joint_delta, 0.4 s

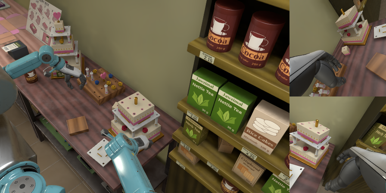R joints 98 67 -93 135 46 -67 93, 490 -212 193, 4 27 -96, 98 -17 -1, 78, tips 15 0 124, 21 93 125, 4 93 125. L joints 46 52 -23 104 66 -74 -7, 559 300 159, -1 0 -100, -83 56 0, 30, tips 15 -24 125, 24 -69 125, 6 -68 125. Torso joints 186. Base. Camera 102 -613 1007, 53 50 -68, 70 -71 3

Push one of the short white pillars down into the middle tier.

R500499500498500501499501t500500500i500500500m500499500 L502499499498500500499499t500500500i500500500m500499500 B530562429
